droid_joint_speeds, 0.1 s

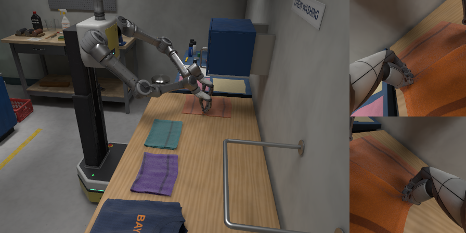R joints 43 7 -47 62 5 -63 57, 753 -23 832, 2 0 -100, 100 -3 2, 0, tips 17 40 135, 24 57 136, 6 55 136, -12 51 131. L joints 53 38 -79 75 28 -46 73, 760 191 831, 1 0 -100, -100 3 -1, 0, tips 17 -41 135, 25 -56 136, 6 -55 136, -12 -52 131. Torso joints 825. Base. Camera 775 -1695 1749, -12 85 -51, 99 14 1

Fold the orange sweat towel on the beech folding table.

[-0.11, 0.07, 0.01, 0.32, -0.14, -0.17, 0.04, 1.00, 0.000, 0.000, 0.000, 0.000, 0.000, 0.000, 0.000, 0.000, 0.000, 0.000, 0.000, 0.000, -0.07, 0.13, 0.08, 0.31, -0.20, -0.13, 0.14, 1.00, 0.000, 0.000, 0.000, 0.000, 0.000, 0.000, 0.000, 0.000, 0.000, 0.000, 0.000, 0.000, 0.000, 0.000, 0.000, 0.00]
